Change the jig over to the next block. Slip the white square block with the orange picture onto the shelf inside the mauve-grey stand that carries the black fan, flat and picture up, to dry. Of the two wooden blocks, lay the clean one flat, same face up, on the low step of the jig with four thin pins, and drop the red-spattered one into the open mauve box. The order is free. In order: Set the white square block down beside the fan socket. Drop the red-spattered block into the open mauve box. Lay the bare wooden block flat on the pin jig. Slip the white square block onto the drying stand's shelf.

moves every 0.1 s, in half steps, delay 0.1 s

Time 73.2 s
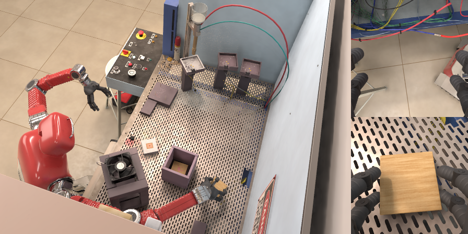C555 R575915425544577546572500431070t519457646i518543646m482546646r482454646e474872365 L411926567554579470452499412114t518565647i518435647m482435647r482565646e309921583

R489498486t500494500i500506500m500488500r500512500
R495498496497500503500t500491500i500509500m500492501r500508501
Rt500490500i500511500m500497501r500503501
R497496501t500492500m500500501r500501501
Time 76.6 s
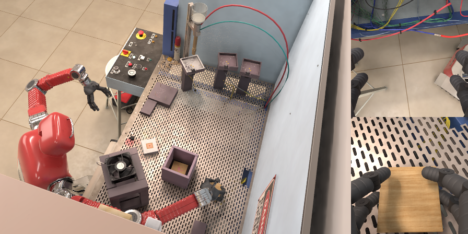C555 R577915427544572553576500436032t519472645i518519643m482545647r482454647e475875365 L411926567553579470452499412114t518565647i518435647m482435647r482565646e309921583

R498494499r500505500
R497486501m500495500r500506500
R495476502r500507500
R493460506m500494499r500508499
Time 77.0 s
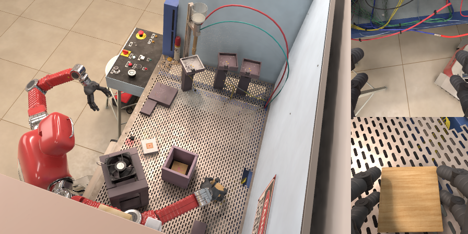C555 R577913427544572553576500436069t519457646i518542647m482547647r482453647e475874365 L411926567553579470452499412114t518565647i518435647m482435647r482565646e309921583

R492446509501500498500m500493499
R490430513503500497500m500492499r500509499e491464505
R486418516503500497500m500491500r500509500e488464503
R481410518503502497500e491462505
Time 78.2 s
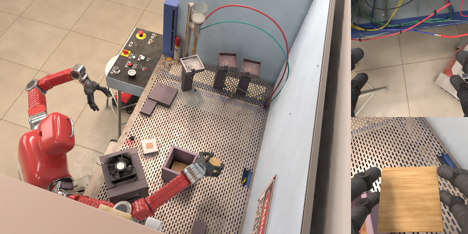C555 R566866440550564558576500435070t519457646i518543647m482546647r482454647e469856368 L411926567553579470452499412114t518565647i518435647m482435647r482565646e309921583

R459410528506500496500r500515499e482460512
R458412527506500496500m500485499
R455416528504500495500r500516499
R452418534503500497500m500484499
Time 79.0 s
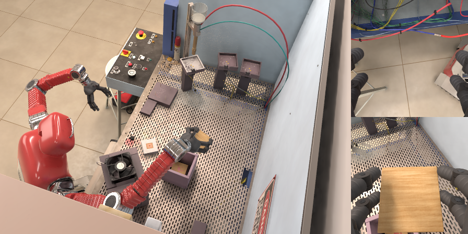C555 R547833454553558562576500435070t519457646i518543647m482546647r482454647e462841373 L411926567553579471452500412114t518565647i518435647m482435647r482565646e309921583

R432432555503498497500m500481498r500518498e499488528
R432442560e499488532
R432446562m500480498r500519498e491480535
R434456565501498498500
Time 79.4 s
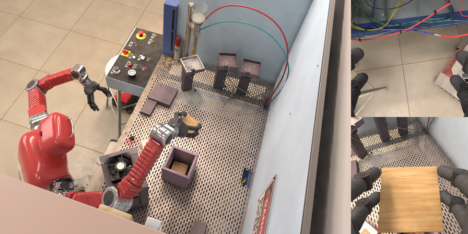C555 R532819467553556563577500436070t519457646i518543647m482546647r482454647e460836380 L411926567553579470452499412114t518565647i518435647m482435647r482565646e309921583

R441468570m500479498r500520498e495484541
R446478574500498500500
R445482576m500478498
R440482577r500521497
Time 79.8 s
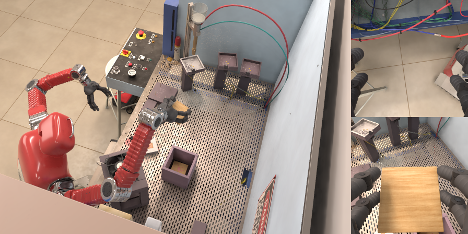C555 R522815481552556564577500437070t519457646i518543647m482546647r482454647e459834387 L411926567553579471452499412114t518565647i518435647m482435647r482565646e309921583

R441488575501498498500m500477497
R442494577r500522497
R443496575500498500500m500476497
R446494564r500523497
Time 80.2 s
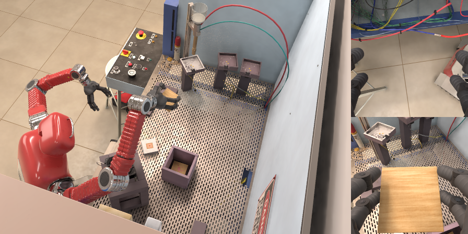C555 R508813499552556565578500437070t519457646i518543647m482546647r482455646e455829400 L411926567553579471452499412114t518565647i518435647m482435647r482565646e309921583

R460494541e496498529
R479496519m500475497e504504517
Rr500524497
Rm500474496
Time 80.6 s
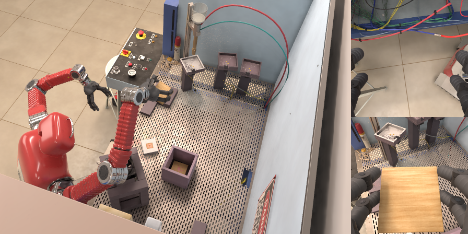C555 R503813505552556565578500438070t519457646i518543647m482546647r482455646e454828404 L411926567553579471452500412114t518565647i518435647m482435647r482565646e309921583

R496494498r500525497
Rm500473496 L498496499
R496490498 L498492499
R495482498m500473496r500526496e502494501 L498484499e500490500
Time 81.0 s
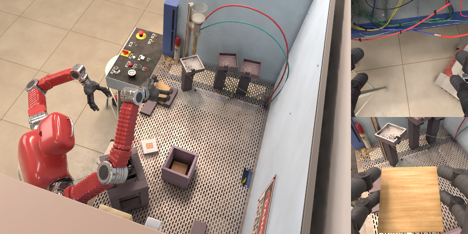C555 R503812505552556565578500438070t519457646i518543647m482546646r482454646e454829404 L411926567553579470452499412114t518565647i518435647m482435647r482565646e309921583

R493472497m500472496e502486501 L498474499e499480497
R493464497503500499500r500527496e498476499 L496466498501500498500e496470498
R497460497m500471495e495470502 L496462498e495462498
R498454499e492464508 L498456499e494452499
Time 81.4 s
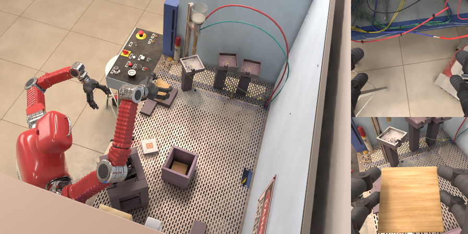C555 R502806504552555565578500438070t519457646i518543647m482546646r482455646e453824404 L411920567554579471452500412114t518565647i518435647m482435647r482565646e308914583

R496446498r500528496e489460510 L500446500e496444500
R497440497m500470495e485458513 L498440499e497440503
R496444498r500529496e486458511 L498444499e496442500
R496452498e490460509 L498454499e494448499
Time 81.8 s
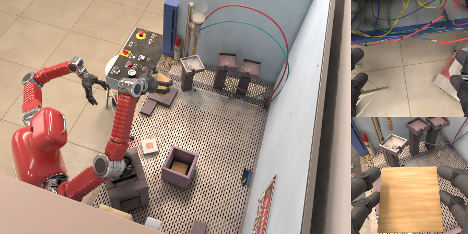C555 R502795504552555565578500438070t519457646i518543647m482545646r482454646e451817406 L411909567554579471452500412114t518565647i518435647m482435647r482565646e308905583

R498454499m500469495r500529495e489460504 L498456499e495450498
R498454499r500530495e489458504 L498452499e495450498
R496452498e489458504 L498452499e495450498
R498456499m500468494r500531495e492460503 L498456499e495452498
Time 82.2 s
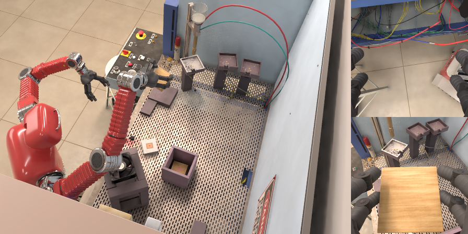C555 R501786504552555565578500438070t519457646i518543647m482545646r482455646e449809408 L411900567554579471452500412114t518565647i518435647m482435647r482565646e307894583

R501454498e491460505 L500456500e495452498
R498452499m500467494e489458506 L498452499e496452498
R496452498r500532495e489458506 L498452499e496452498
R496456498r500532494e491460505 L498456499e496456498
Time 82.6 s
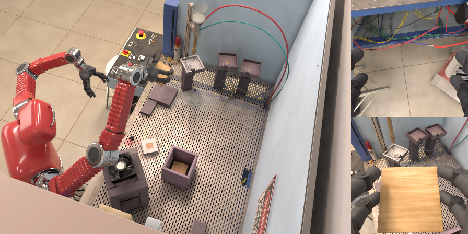C555 R502777504552555565578500438070t519457646i518543647m482545646r482455646e447800409 L411891567554579471452500412114t518565647i518435647m482435647r482565646e306883583

R500456500m500466494e490460507 L500456500e499456497
R500452500r500533494e490458507 L500454500e499456497
R496452498e490458507 L498454499e499456497
R498454499m500465493r500534494e491458505 L499454497e499456497
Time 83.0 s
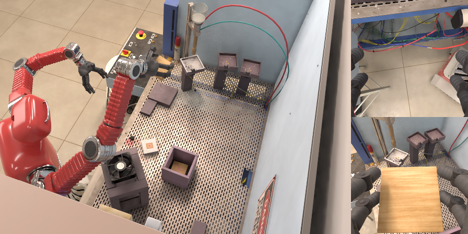C555 R502768504552555565578500438070t519457646i518543647m482545646r482455646e444791411 L411883567554579471452500412114t518565647i518435647m482435647r482565646e306874582

R498454499e490458507 L499454497e499456497
R500456500e491460505 L498456499e499458497
R498454499r500535493e490460507 L498456499e499458497
R498456499m500464493e493460506 L498456499e499460497
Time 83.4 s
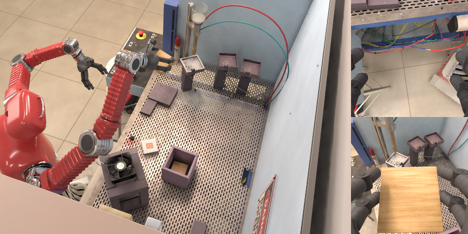C555 R502760505552555565578500438070t519457646i518543647m482545646r482455646e442782412 L411874567554579471452500412114t518565647i518435647m482435647r482565646e306864582

R498456499e491458505 L500454500e501458498
R498456499r500536493e490460507 L500456500e501460498
R499458497m500463492e493462506 L498458499e501462498
R498460499e493462506 L498460499e499462497
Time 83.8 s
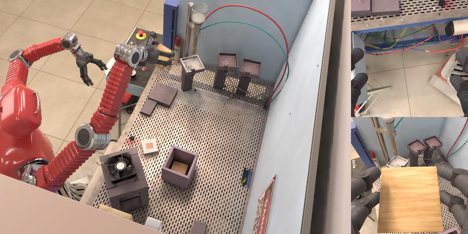C555 R502751505552555565578500438070t519457646i518543647m482545646r482455646e440774414 L411865567554579471452500412114t518565647i518435647m482435647r482565646e306856582

R501460498r500537493e495464507 L498462499e501464498
R500458500m500462492r500537492e494462508 L500458500e501462498
R498458499e495462507 L498460499e501460498
R498460499r500538492e496462505 L498460499e499460497
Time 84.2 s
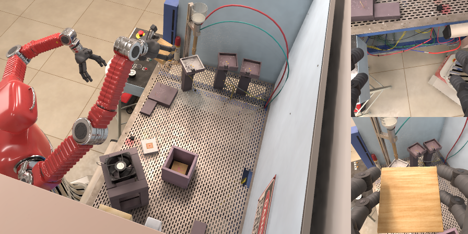C555 R502743505552555565578500438070t519457646i518543647m482545646r482455646e439766415 L411857567554579471452500412114t518565647i518435647m482435647r482565646e306848581

R498462499e495462507 L498460499e501460498
R500462500m500461491r500539492e495462507 L500460500500500500500e501460498
R500464500500500500500e498466504 L498464499e499462497
R498468499r500539491e505466493 L498470499e495462498
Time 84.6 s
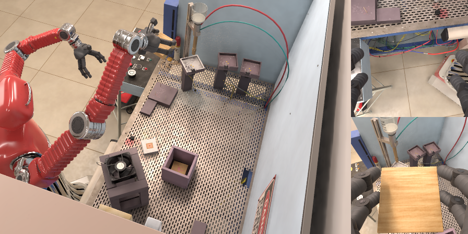C555 R503735505552555565578500438070t519457646i518543647m482545646r482455646e437757416 L411849567554579471452500412114t518565647i518435647m482435647r482565646e306838581

R499476497m500460491e508474491 L498478499e495468498
R499486497r500540491e506486496 L498486499e497480497
Re504496500 Le501494498
hold
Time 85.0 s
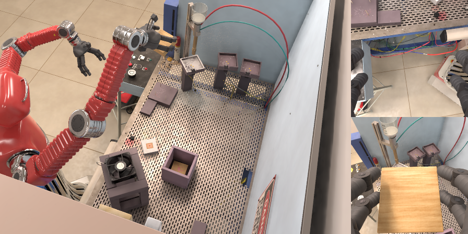C555 R503733505552556565578500438070t519457646i518543647m482545646r482455646e439754415 L411846567554579471452500412114t518565647i518435647m482435647r482565646e305834581

R498494499500500500500m500459491r500541491
R497494497
hold
hold
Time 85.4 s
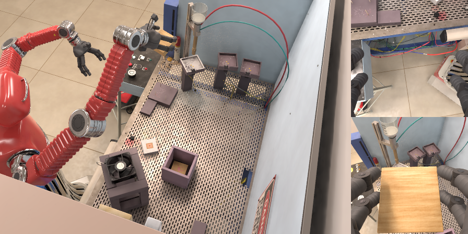C555 R503733505552556565578500438070t519457646i518543647m482545646r482455646e439754415 L411846567554579471452500412114t518565647i518435647m482435647r482565646e305834581

hold
R493528510
R489564521
R490592528500502500500
R489600530
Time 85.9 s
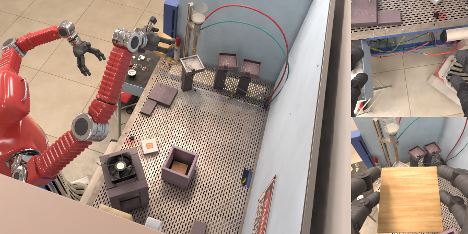C555 R502742508552555565578500437070t519457646i518543647m482545646r482455646e445759409 L411846567554579471452500412114t518565647i518435647m482435647r482565646e305834581

R485604535
R482606536500500500500
R485604535
R486604533500502500500
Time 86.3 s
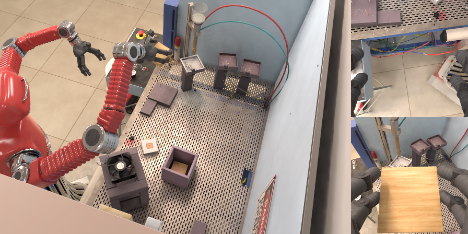C555 R500761514553555564577500437070t519457646i518543647m482545646r482455646e451765405 L411846567554579471452500412114t518565647i518435647m482435647r482565646e305834581

R486604533
R486602533
R486604533
R485604535e512534516
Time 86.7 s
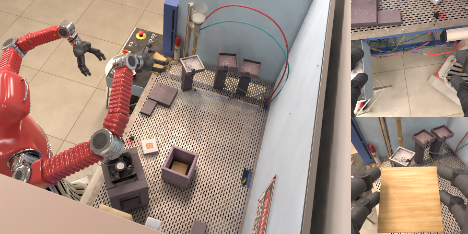C555 R497786522554555564577500436070t519457646i518543647m482545646r482455646e456775406 L411846567554579471452500412114t518565647i518435647m482435647r482565646e305834581

R486602533
R486602533
R486602533497498501500
R485604535497496503500
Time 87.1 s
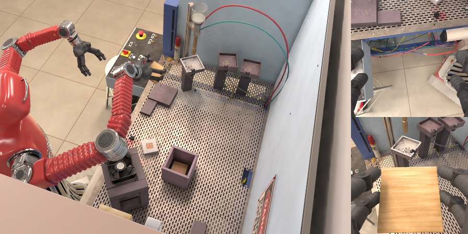C555 R494806529554555564577500436070t519457646i518543647m482545646r482455646e458781409 L411846567554579471452500412114t518565647i518435647m482435647r482565646e305834581

R486606533497496503500
R486602533497494503500
R486602531497494503500
R487602534497492503500e498550534
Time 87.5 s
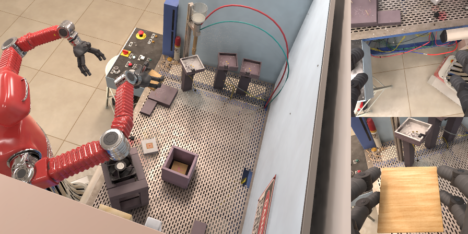C555 R492829536550558564578500438070t519457646i518543647m482545646r482455646e459792416 L411846568554579471452500412114t518565647i518435647m482435647r482565646e305834581

R487604534494490504500
R487602534494488504500
R486600533493488506500
R487600534491486505500
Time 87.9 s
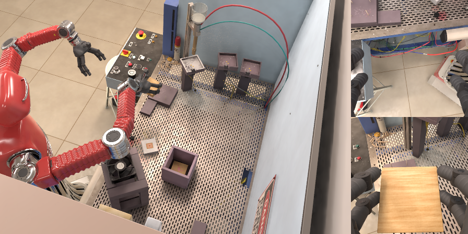C555 R489851543544562565583500444070t519457646i518543647m482545646r482455646e458803424 L411846568554579471452500412114t518565647i518435647m482435647r482565646e305833581

R487602534489484504500
R487604534491484505500
R486600531491486505500
R487598529491486505500
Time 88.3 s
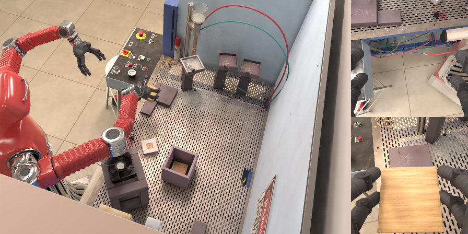C555 R487873551535568565588500453070t519457646i518543647m482545646r482455646e454815433 L411846568554579471452500412114t518565647i518435647m482435647r482565646e305833581

R490592524492488503500
R493584516495492502500
R497568507
R497556501
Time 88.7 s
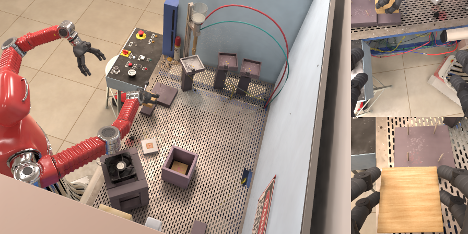C555 R484894556527573563592500461070t519457646i518543647m482545646r482455646e445829443 L411846568554579471452500412114t518565647i518435647m482435647r482565646e305834581

R498530499
R498508499
hold
hold
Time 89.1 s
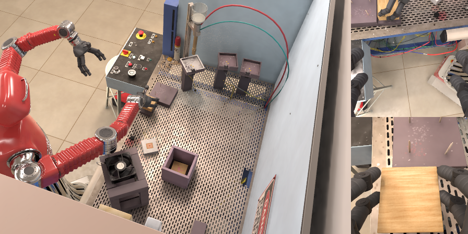C555 R484902556527573563592500461070t519457646i518543647m482545646r482455646e442834445 L411846567554579471452500412114t518565647i518435647m482435647r482565646e305834581

R498496499
R498500499
R497514501500498500500
R499530502
R499534502
